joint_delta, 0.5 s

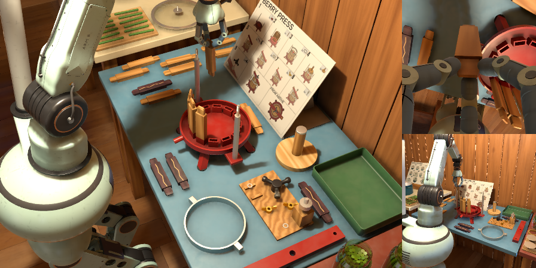R joints -19 18 93 -3 60 120, 466 163 263, 1 1 -100, -16 -99 -1, 14, tips 0 -18 146, 15 10 145, -7 5 142. Torso joints 253. Base. Camera -53 -915 1136, 28 62 -73, 91 -42 -1

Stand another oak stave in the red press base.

R631463572519462289486t500507497i494491496m500500500 B500500500
